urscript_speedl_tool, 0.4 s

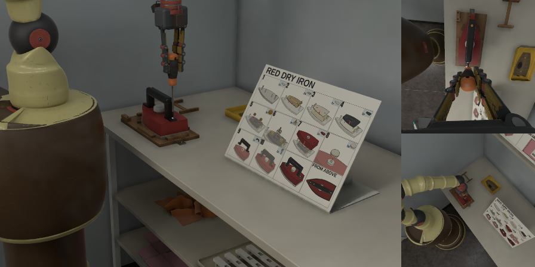R -84 456 1718, 1 100 0, 76 0 64, 31. Base. Camera 701, 0 37 93, 100 -1 0

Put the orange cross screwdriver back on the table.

speedl(in_tool([-0.115, -0.038, -0.045, -0.05, -0.18, -1.16]), a=5)
rq_move(213)
set_base([0.000, 0.000, 0.000])
